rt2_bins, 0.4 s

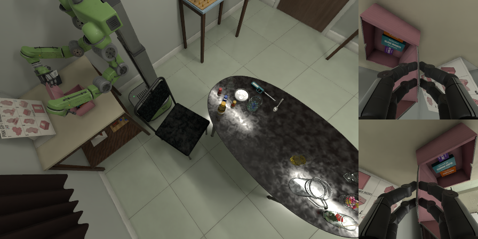R 596 -146 182, 24 58 -78, -87 48 9, 0, tips 18 -7 146, 18 6 146, -18 6 146, -18 -7 146. L 590 151 182, 26 -57 -78, 85 52 -9, 0, tips 19 6 146, 18 -7 145, -18 -7 146, -18 6 146. Base. Camera 97 1104 1092, -12 -34 -93, -78 61 -13

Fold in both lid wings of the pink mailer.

0 118 137 129 119 126 54 255 128 128 128 128 128 128 128 128 128 128 128 128 118 118 129 137 127 204 255 128 128 128 128 128 128 128 128 128 128 128 128 128 128 128
